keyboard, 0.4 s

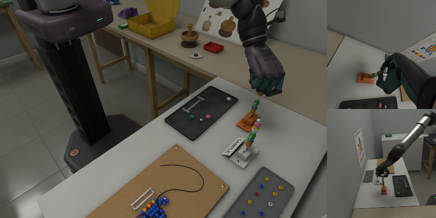R 263 349 432, 0 100 0, 39 0 -92, 3, tips 18 34 106, 19 58 108, 7 45 63, -10 43 56, -22 42 51. Camera 477, -3 68 73, 100 4 0

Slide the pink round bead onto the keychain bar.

> f1 x2
